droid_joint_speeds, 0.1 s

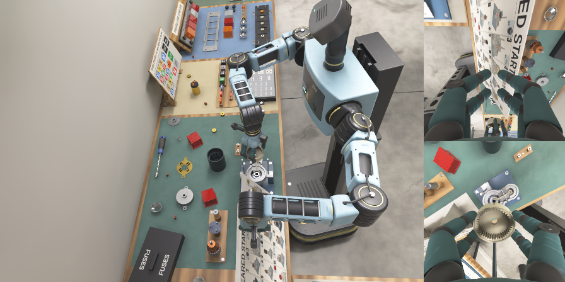R joints 86 -2 -80 89 -95 100 45, 374 103 1028, 1 1 -100, -70 -71 -1, 53, tips 19 -35 131, 19 35 131, -19 35 131, -19 -35 131. L joints 113 75 -102 90 -74 101 2, 449 413 1086, -4 -17 -98, 97 -25 0, 10, tips 18 13 131, 19 -13 131, -19 -13 131, -19 13 131. Torso joints 724. Base. Camera 503 829 2124, 2 -60 -80, -97 18 -16

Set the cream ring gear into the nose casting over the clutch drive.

[-0.25, 0.04, -0.28, 0.02, -0.25, -0.29, -0.02, 0.66, 0.000, 0.000, 0.000, 0.000, 0.000, 0.000, 0.000, 0.009, 0.000, 0.000, 0.000, 0.000, 0.00, 0.00, 0.00, 0.00, 0.00, 0.00, 0.00, 0.91, 0.000, 0.000, 0.000, 0.000, 0.000, 0.000, 0.000, 0.000, 0.000, 0.000, 0.000, 0.000, 0.000, 0.000, 0.000, 0.00]
